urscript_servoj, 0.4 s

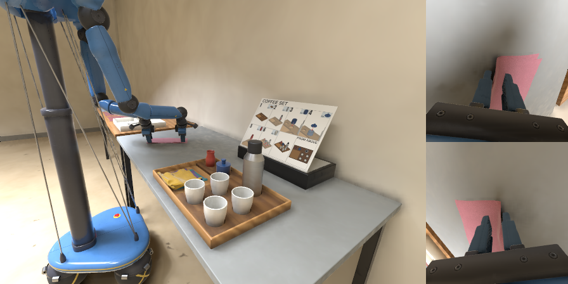R joints -11 10 73 25 -66 -149, 536 -43 841, 23 44 -87, -39 -78 -49, 22. L joints -51 -4 89 -28 -96 23, 339 62 838, 24 44 -87, 39 77 50, 22. Torso joints 798. Base. Camera -15 -1266 1233, 52 80 -30, 84 -54 2
servoj([-0.1847, 0.1795, 1.2680, 0.4368, -1.1468, -2.6055]) # right
rq_move(196) # right
servoj([-0.8882, -0.0698, 1.5495, -0.4872, -1.6780, 0.4084]) # left
rq_move(196) # left
set_torso([0.798])
set_base([0.000, 0.000, 0.0000])

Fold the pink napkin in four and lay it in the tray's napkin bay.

servoj([-0.2160, 0.1201, 1.4740, 0.2963, -1.2764, -2.3623]) # right
rq_move(184) # right
servoj([-0.8147, -0.1332, 1.7419, -0.4383, -1.6832, 0.1749]) # left
rq_move(177) # left
set_base([0.000, 0.000, 0.0002])
